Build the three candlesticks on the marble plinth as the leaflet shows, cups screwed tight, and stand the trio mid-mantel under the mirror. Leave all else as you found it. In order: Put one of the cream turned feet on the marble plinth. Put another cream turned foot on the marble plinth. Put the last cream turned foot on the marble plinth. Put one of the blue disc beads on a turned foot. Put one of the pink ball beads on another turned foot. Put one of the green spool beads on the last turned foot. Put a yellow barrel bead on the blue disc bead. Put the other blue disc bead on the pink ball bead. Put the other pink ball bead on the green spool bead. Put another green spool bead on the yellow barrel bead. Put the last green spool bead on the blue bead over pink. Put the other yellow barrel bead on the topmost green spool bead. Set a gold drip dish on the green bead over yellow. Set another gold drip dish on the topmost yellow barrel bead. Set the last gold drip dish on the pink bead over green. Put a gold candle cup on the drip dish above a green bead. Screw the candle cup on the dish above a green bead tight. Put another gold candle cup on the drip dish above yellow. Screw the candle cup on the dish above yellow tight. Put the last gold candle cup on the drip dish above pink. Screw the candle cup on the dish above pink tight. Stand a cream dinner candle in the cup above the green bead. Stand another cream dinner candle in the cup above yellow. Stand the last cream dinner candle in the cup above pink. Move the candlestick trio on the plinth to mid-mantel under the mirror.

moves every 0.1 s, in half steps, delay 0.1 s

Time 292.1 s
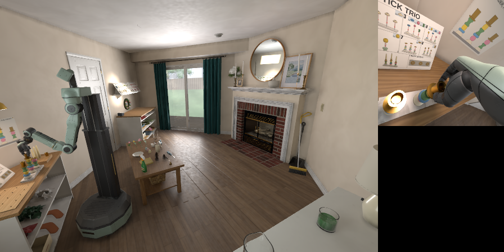C517 R098664596500600501403500524019t519529649i522582650m508554584r486550574e197655607

Rt483509500i515492500
Rt491510500i509491499
Rt502512499i500489498
Rt510515499i493486497
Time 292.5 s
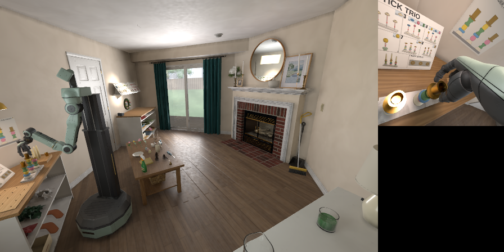C517 R097664596500600501403500524008t500537649i540574650m508554584r486550574e197655607

Rt513515499i492485496
Rt514509500i493489497
Rt514509499i493490496
Rt514510498i492489495
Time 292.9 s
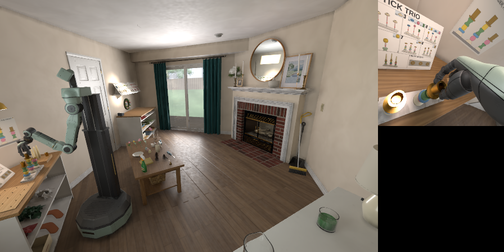C517 R098664596500600501403500524002t503541649i537570650m508554584r486550574e197655607

Rt514511497i492489495
Rt515513496i493488494
Rt514514496i493487495
Rt514515495i494486495
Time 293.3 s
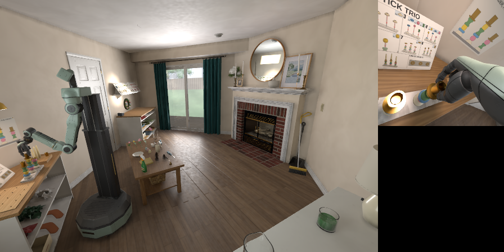C517 R097664596500600501403500524009t510536650i530575650m508554584r486550574e197655607

Rt512517495i495485495
Rt510518495i498485495
Rt502499500i498502500
Rt501496499i500505500
